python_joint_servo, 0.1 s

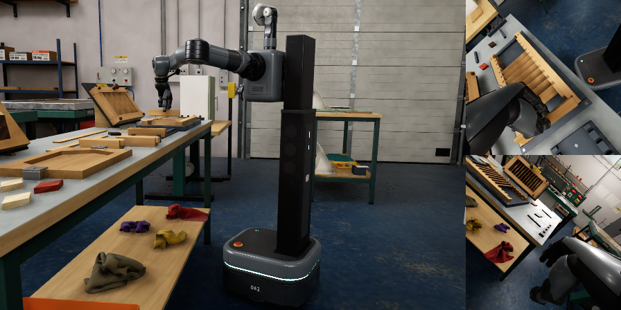R joints -16 54 44 121 86 -93 -23, 402 -481 996, 0 1 -100, 87 50 1, 52, tips 17 12 124, 27 81 125, 6 81 125, -16 81 121. L joints 37 94 -37 125 99 -77 -26, 446 329 948, -18 43 -89, -33 82 46, 0, tips 16 -38 123, 24 -55 125, 6 -55 124, -13 -42 57. Torso joints 618. Base. Camera -726 1844 1051, 46 -87 -17, -88 -47 2
right.servo_j([-0.273, 0.938, 0.759, 2.115, 1.494, -1.618, -0.402])
right.gripper.move(0.052)
right.move_thumb(0.017, 0.012, 0.124)
right.move_index(0.027, 0.081, 0.125)
right.move_middle(0.006, 0.081, 0.125)
right.move_ring(-0.016, 0.081, 0.121)
left.servo_j([0.650, 1.642, -0.639, 2.183, 1.735, -1.346, -0.452])
left.gripper.move(0.000)
left.move_thumb(0.016, -0.038, 0.123)
left.move_index(0.024, -0.055, 0.125)
left.move_middle(0.006, -0.055, 0.124)
left.move_ring(-0.013, -0.042, 0.057)
torso.move(0.618)
base.move(0.000, 0.000, 0.000)

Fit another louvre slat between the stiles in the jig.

right.servo_j([-0.271, 0.940, 0.762, 2.114, 1.498, -1.620, -0.400])
right.move_index(0.027, 0.082, 0.125)
right.move_middle(0.006, 0.082, 0.125)
right.move_ring(-0.016, 0.082, 0.121)
left.servo_j([0.801, 1.416, -0.730, 2.137, 1.608, -1.501, -0.309])
left.move_thumb(0.020, -0.063, 0.112)
left.move_index(0.023, -0.039, 0.118)
left.move_middle(0.006, -0.043, 0.118)
torso.move(0.616)
